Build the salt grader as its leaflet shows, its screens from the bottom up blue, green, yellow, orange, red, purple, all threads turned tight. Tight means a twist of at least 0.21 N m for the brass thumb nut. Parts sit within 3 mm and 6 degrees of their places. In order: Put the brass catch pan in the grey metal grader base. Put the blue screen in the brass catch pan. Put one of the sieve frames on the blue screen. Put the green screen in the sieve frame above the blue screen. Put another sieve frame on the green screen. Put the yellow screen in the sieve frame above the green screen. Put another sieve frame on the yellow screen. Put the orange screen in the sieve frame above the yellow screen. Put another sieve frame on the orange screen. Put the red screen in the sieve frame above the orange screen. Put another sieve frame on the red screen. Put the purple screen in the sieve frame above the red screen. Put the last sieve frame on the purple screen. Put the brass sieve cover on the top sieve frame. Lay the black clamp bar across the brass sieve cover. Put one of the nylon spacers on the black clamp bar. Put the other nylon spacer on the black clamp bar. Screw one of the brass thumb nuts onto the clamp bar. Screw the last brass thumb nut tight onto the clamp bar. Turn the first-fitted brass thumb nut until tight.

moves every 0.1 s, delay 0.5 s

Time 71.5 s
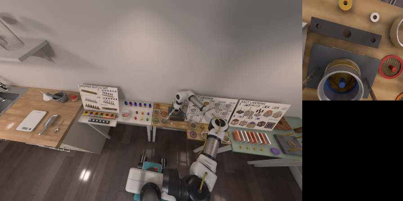C556 R566749370495598482408502539175t500375683i608562682m396560684e612660306

R509494505502512493500
R511497505501512491500
R511500504501511490500
R510502503501511490500
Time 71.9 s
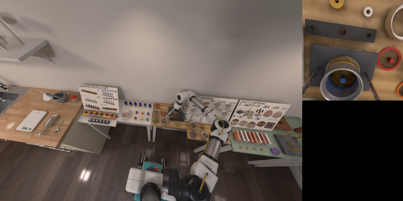C556 R565746372493599490415499553175t500375683i608562682m393561682e615657304

R509503502501509491500
R507504501502507492500e493494506
R505503501502505493500e494495505
hold
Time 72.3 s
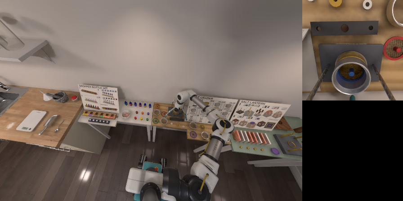C556 R569745374500600493424505564175t500375683i608562682m393561682e614655305

hold
hold
R499499499
hold
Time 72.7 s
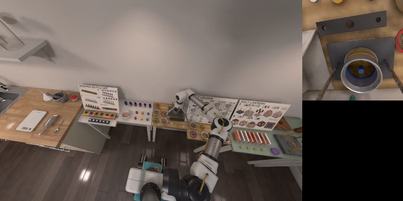C556 R574746375511599494433512573175t500375683i608562682m393561683e612652306

R498500500500501500500
R497503502500503501500
R496506504500504503500
R496508504498504504500
R497507503497503504500
R497505501497502503500
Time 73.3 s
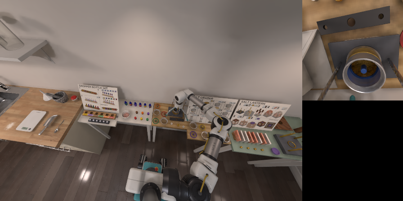C556 R574747376512599494434513574175t500375683i608562682m393561683e611652306

R498504500498500502500
R500504499498499502500
R499503499499498502500
R496501499500496503500
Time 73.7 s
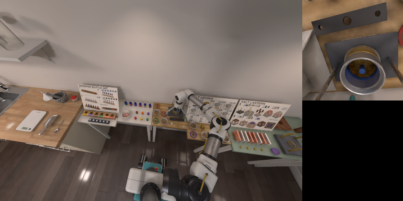C556 R573749377509599492437512576175t500375683i608562682m393561683e610655308

R492498499500494504500
R491497499500491506500
R491497499500489507500
R491496500499489508500
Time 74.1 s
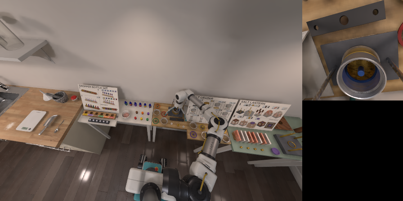C556 R573751377505599489436512576175t500375683i608562682m393561683e609657308

R490494501498490508500
R489494502497491507500
R490494500496494505500
R498495495496497501500
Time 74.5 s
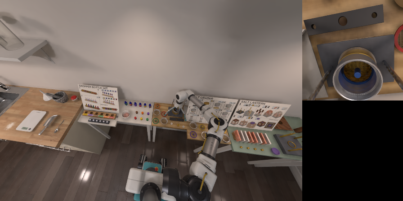C556 R570751377500599489428507569175t500375683i608562682m393561682e610658307

R506495491496502498500
R509496492496507494500
R507496496497511492500
R505497498497513490500
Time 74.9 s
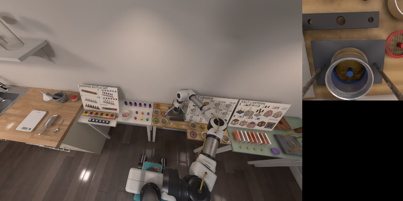C556 R566749377492599485420503560175t500375683i608562682m393561682e608660308

R504497497497513491500
R504497492497511493500
R502497489497506498500
R495497491498500503500
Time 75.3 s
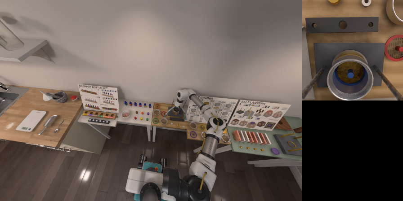C556 R568748375495598481423509564175t500375683i608562682m393561682e607659309

R489497495500495507500
R488498498502490508500
R492500498503487508500
R495501498504485507500
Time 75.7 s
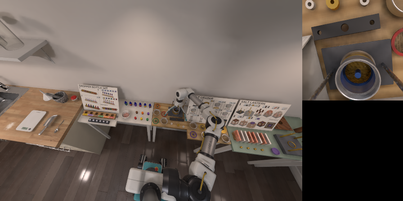C556 R571748373502597477435518574175t500375683i608562682m393561682e606657310

R496502498504485507500
R495501500504485507500
R494501501503486507500
R492500501501489505500
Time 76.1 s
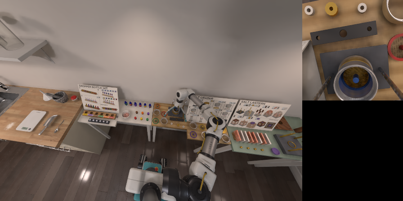C556 R567747372495597478427511567175t500375683i608562682m393561682e609659308

R491500501501493504500
hold
R497497500
R501493499500500501500
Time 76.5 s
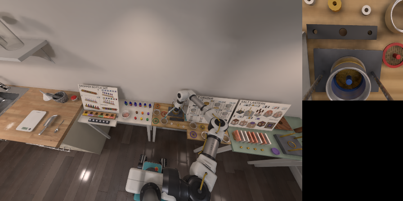C556 R566748372491598481416503554175t500375683i608562682m393561683e611660307

R502487498501500501500
R500479497503501501500
R497470495504502501500
R494460491504504501500
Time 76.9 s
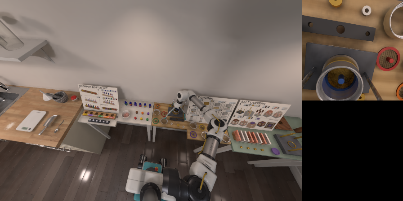C556 R563749373488597481412498547175t500375683i608562682m393561682e611661307

R492455485502504500500
R493459474500504499500
R494469463497504497500
R494480453495503495500e515484484
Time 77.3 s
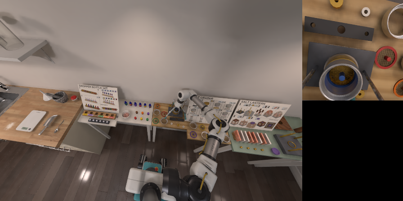C556 R564742372486598484412495548175t500375683i608562682m393561683e614658304

R491487450495502494500
R485492454495500494500
R482495463496499495500
R487498478
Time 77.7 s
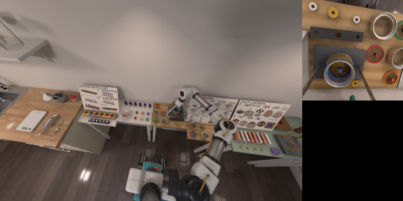C556 R562728364487598486415496552175t500375683i608562682m393561683e620651299

hold
hold
hold
hold
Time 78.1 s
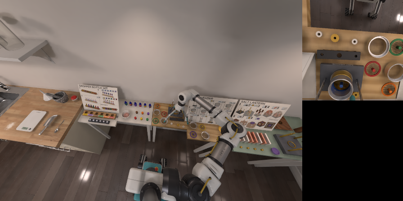C556 R558725348494598481415505553175t500375683i608562682m393561683e623647296

R484499503499500498500
R471501509498499496500
R464507523498500493500
R469513535499501491500
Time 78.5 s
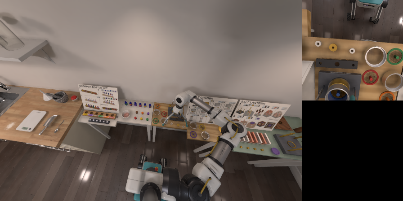C556 R557725345495598480415506553175t500375683i608562682m393561683e622647296

R481518544500503491500
R492522546501503491500
R500524542502504491500
R503524534503504492500
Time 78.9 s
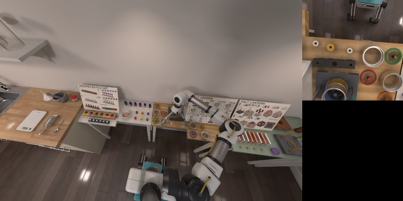C556 R551725348497598478415509552175t500375683i608562682m393561683e614647304

R503521524503504493500
R502517516503504494500
R500510508
R500504502501501498500
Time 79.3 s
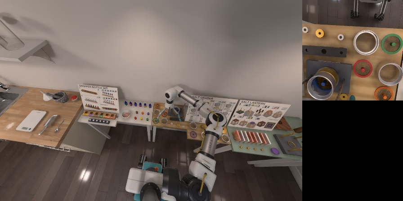C556 R546732363508597477419520555175t500375683i608562682m393561683e598649315

hold
hold
hold
R499500499500501497500
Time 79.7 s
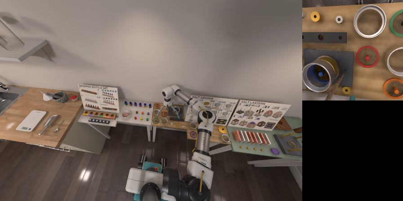C556 R548741372515597479424525560175t500375683i608562682m393561683e591652318

R501501500500501493500
R502502500500502490500
R504503501499503488500
R507503501499504488500
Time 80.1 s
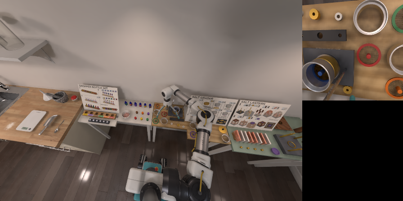C556 R548741372516597479424525560175t500375683i608562682m393561683e591652319

R509503501497504489500
R511505502497503492500
R513507501496502495500
R511509501
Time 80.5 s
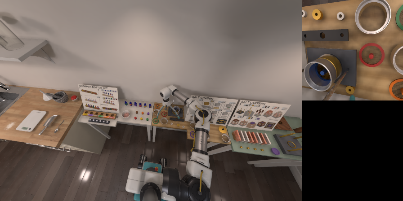C556 R550742373527594478430535562175t500375683i608562682m393561683e585652321

R507510499498499500500
R503508499499498501500
R501506499499498502500
R495502500500496504500
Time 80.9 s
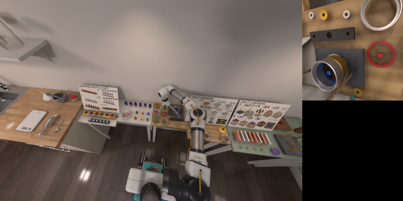C556 R555744373534590473436544563175t500375683i608562682m393561683e580654322

R489499500500494507500
R484497498500491509500
R483497495501490509500m499502500
R484498488501490508500
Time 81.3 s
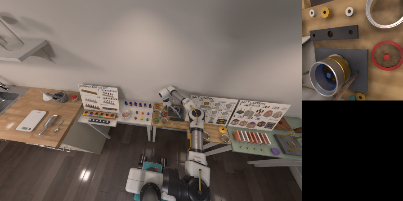C556 R557747373534590472434544561175t500375683i608562682m393561683e580656322

R488499482501492506500m500501500
R492499482
R494499486500498502500
R496499492500499501500
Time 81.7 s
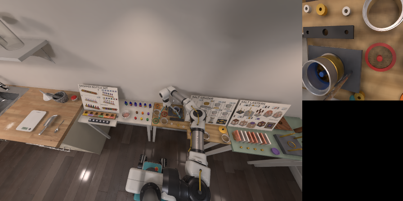C556 R552747373527593475424537554175t500375683i608562682m392562682e583656321

R498498496
R501494500
R501490502
R501485504500499501500
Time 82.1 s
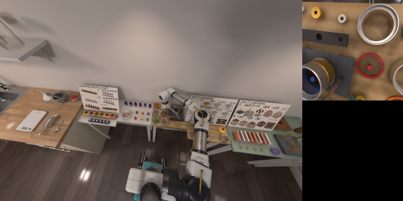C556 R548747368524594478419532549175t500375683i608562682m392562682e588655320

R499483505
R499486508500500500500
R497491510
hold
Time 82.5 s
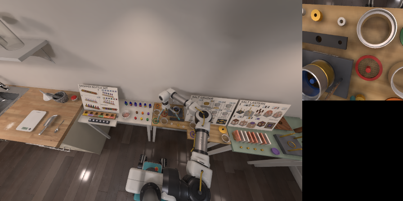C556 R548746368524595478418532548175t500375683i608562682m392563682e589654319

R498498503
hold
hold
hold
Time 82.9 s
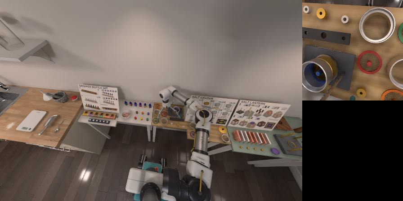C556 R548741371523595478418531548175t500375683i608562682m392563682e587652320

R497503503500501502500
R495506506499501503500
R496510506499501503500
R497510503499501502500
R498509500
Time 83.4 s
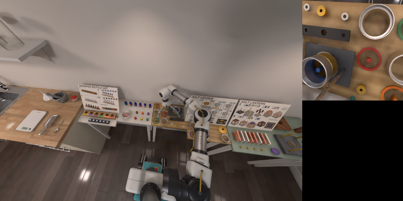C556 R548741372523595478418531548175t500375683i608562682m392563682e586652320

R498507499500500501500
R496503495500500501500
R493500491500500502500
R490498487
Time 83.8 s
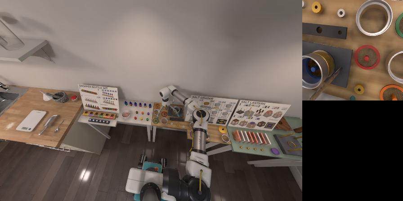C556 R547745373520595476418529548175t500375683i608562682m392563682e585655321

R488498484500501501500
R487499483500501501500
R487499484
R489499487
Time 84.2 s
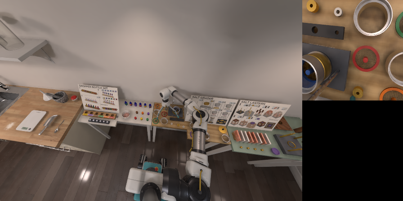C556 R546747372518595476417528548175t500375683i608562682m392563682e586657320

R492499490
R495499494
R498498497
R500494500500501501500
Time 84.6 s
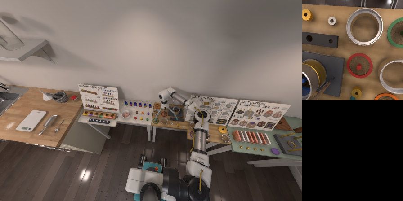C556 R541747366517596476417527549175t500375683i608562682m392563682e588656320

R501490502
R502485502
R502481500
R503478500
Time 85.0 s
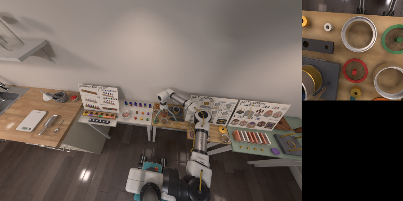C556 R540746364516596476417527549175t500375683i608562682m392563682e588656320

R504477500501501501500e506485497
R505479500e506486497
R505484499e506491497
R503490499e503499499
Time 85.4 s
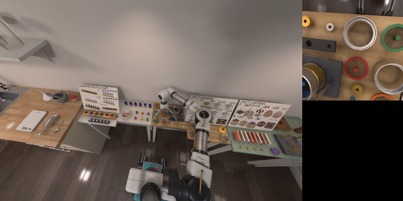C556 R541741365515596476417526550175t500375683i608562682m392563682e589654319

Re501502500
hold
hold
R499499499
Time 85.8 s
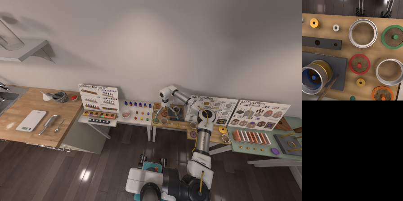C556 R543734366514596476417525551175t500375683i608562682m392563682e592649318

Rt500504503i497498503m504498503
Rt500513509i489494509m512493509
Rt500521513i481489514m519489514
Rt500522512i480489513m519489513
Rt500514507i487492508m513492508
hold
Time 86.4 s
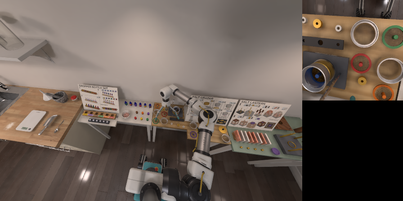C556 R543734365514596476417525551175t500376683i608562682m392563682e592649318

hold
hold
R496498498500497501500t500503500i497498500m504498500
R493498497501494502500t500509500i492496500m509495500
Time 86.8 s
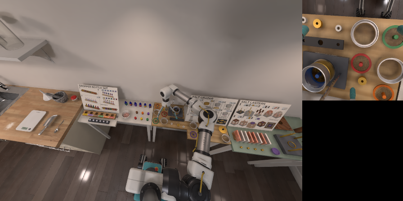C556 R543734365514596476418525551175t500400698i587550697m413551697e592649318

R490497496501490503500t500512500i489494500m511494500
R488497495502488504500t500512500i489494500m511494500
R486497494502486505500t500512500i490494500m511494500
R486497494502486505500t500512500i490494500m511494500
R486497494501486505500t500512500i490494500m511493500
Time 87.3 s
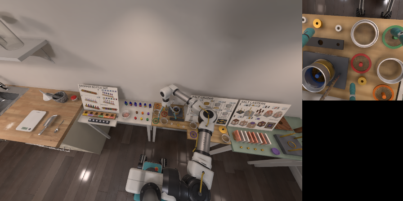C556 R542734365514596477416524548170t500408699i579546699m422545699e592649317

R485497494501486505500t500512500i489494500m511493500
R485497494502486505500t500512500i489494500m511493500
R486497494502485504500t500512500i489494500m511494500
R486497494502485504500t500512500i489494500m511494500
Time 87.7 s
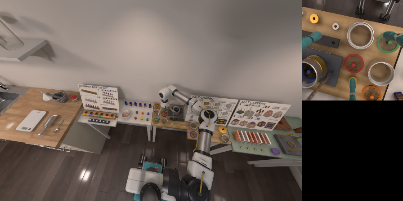C556 R538733364512598481408518534135t500426699i565537699m437537699e593648317

R486497494502485504500t500512500i490494500m511494500
R486498494503486504500t500512500i490494500m511494500
R486498494503486503500t500512500i490494500m510494500
R486498494502486503500t500512500i490494500m510494500
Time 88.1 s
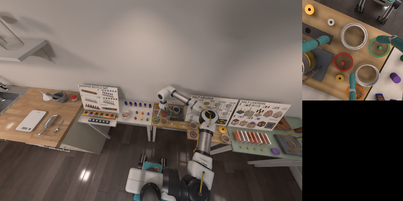C556 R533732362509598485403512519106t500440700i552530699m450529699e594648317

R485498494502485503500t500512500i490494500m510494500
R485498494503485503500t500512500i490494500m510494500
R486499494503485503500t500512500i490494500m510494500
R486500494503485503500t500505500i490494500m504498500
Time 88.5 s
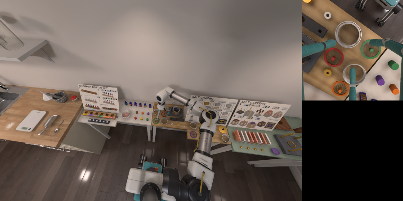C556 R528732361507599490400506498070t500459700i537521699m465520699e594648316

R486502494503485503500t500505500i496498500m504498500
R486503494503486503500t500501500m501500500
R487505495503487502500t500506498i495497498m507496498
R488510495502488502500t500501500i498499500m501499500
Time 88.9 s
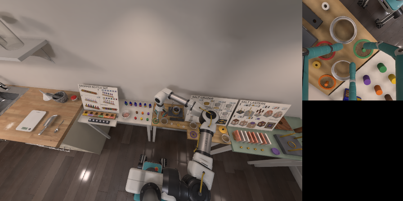C556 R523732359504600494402503480039t500475700i524514699m478512699e594648317

R490514496502490501500t500503499i497498499m503498499
R494517498t500507499i492495498m507496498
R497516498t500499501i501500501m499501501
R498511499
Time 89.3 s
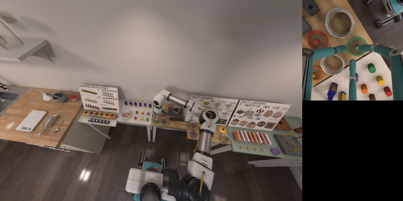C556 R518733358502600498407501462028t500480699i518511699m483510699e594649317

Rt500495501
hold
R499499499
hold
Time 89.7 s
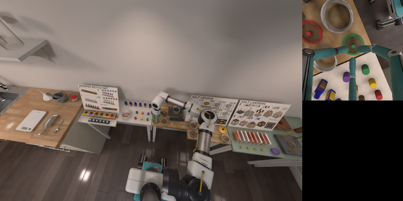C556 R516738357501600500411501454015t500486698i512507697m488507697e593652317

R499500499
R499506499
R499513498
R499519498
R498520498t500503500i497499500m502499500e500509500
